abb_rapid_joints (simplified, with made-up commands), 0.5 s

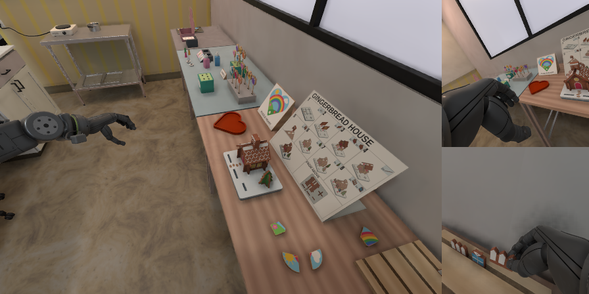R joints 114 134 -137 74 132 -16 -21, 162 -707 90, 47 16 -87, 42 -91 5, 3, tips 12 33 104, 17 49 105, 4 49 105, -11 43 103, -23 45 92. L joints 82 82 -93 101 114 -24 -12, 540 340 301, 22 -38 -90, -91 25 -32, 45, tips 12 -10 104, 18 -68 106, 4 -68 105, -10 -69 102, -23 -70 92. Torso joints 892. Base. Camera 131 7 703, 69 6 -72, 9 -100 0
T_ROB_R: MoveAbsJ [113.8,133.8,-137.5,73.6,132.3,-16.1,-20.7], v10, fine, tool0;
T_ROB_R: g_MoveTo 3.1;
T_ROB_R: Set_thumb [12.4,33.1,104.0];
T_ROB_R: Set_index [17.4,48.9,105.1];
T_ROB_R: Set_middle [3.7,48.6,105.4];
T_ROB_R: Set_ring [-10.7,43.1,102.6];
T_ROB_R: Set_little [-23.0,44.9,91.9];
T_ROB_L: MoveAbsJ [82.3,82.3,-93.4,101.4,114.2,-24.0,-12.5], v10, fine, tool0;
T_ROB_L: g_MoveTo 45.0;
T_ROB_L: Set_thumb [12.4,-10.3,104.5];
T_ROB_L: Set_index [17.9,-67.9,105.7];
T_ROB_L: Set_middle [3.5,-67.8,105.5];
T_ROB_L: Set_ring [-10.5,-68.6,102.0];
T_ROB_L: Set_little [-22.8,-70.3,91.7];
Set_torso [891.9];
Set_base [0.0,0.0,0.0];

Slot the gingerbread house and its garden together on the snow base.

T_ROB_R: MoveAbsJ [111.2,133.6,-135.9,75.4,132.4,-15.8,-19.2], v30, fine, tool0;
T_ROB_R: g_MoveTo 0.0;
T_ROB_R: Set_thumb [12.9,44.1,99.9];
T_ROB_R: Set_index [16.9,41.5,102.4];
T_ROB_R: Set_middle [3.5,44.8,103.0];
T_ROB_R: Set_ring [-10.7,43.4,102.5];
T_ROB_R: Set_little [-22.6,44.9,91.8];
T_ROB_L: Set_thumb [12.5,-10.4,104.5];
T_ROB_L: Set_index [17.9,-67.3,105.4];
T_ROB_L: Set_middle [3.6,-67.5,105.4];
T_ROB_L: Set_ring [-10.6,-68.1,102.0];
T_ROB_L: Set_little [-22.6,-70.0,91.4];
Set_base [0.0,0.1,0.0];
